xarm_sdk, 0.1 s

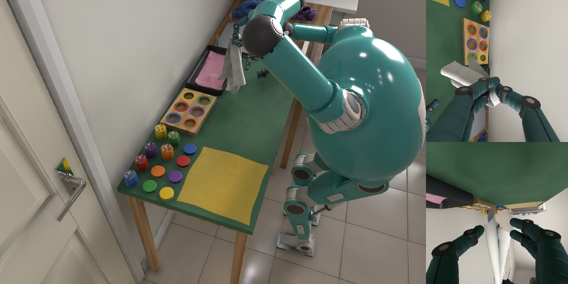R 396 -148 105, 32 89 -34, -94 34 0, 44, tips 0 -31 146, 12 30 147, -12 30 146. L 444 -3 332, 71 -1 -71, 71 -1 71, 0, tips 0 1 143, 12 -3 146, -12 -5 147. Base. Camera 181 1010 1009, 21 -62 -76, -94 -33 1
right.set_servo_cartesian([395.6, -147.7, 105.3, 179.2, 70.1, -110.5])
right.set_gripper_position(295)
right.move_thumb(0.0, -30.9, 145.8)
right.move_index(11.5, 30.1, 146.7)
right.move_middle(-11.5, 29.9, 146.3)
left.set_servo_cartesian([443.7, -3.2, 332.0, 135.1, -0.1, 89.2])
left.set_gripper_position(0)
left.move_thumb(0.0, 0.8, 143.4)
left.move_index(11.5, -3.3, 146.3)
left.move_middle(-11.5, -4.8, 147.3)
base.move(0.0, 0.0, 0.0)

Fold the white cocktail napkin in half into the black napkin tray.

right.set_servo_cartesian([398.7, -145.3, 108.4, 178.3, 70.5, -109.4])
right.set_gripper_position(296)
right.move_index(11.5, 30.2, 146.6)
right.move_middle(-11.5, 30.5, 146.1)
left.set_servo_cartesian([444.3, -2.3, 332.0, 135.1, -0.1, 85.7])
left.move_thumb(0.0, -26.6, 123.7)
left.move_index(11.5, 20.6, 131.8)
left.move_middle(-11.5, 22.8, 130.4)
base.move(0.1, 0.0, 0.0)
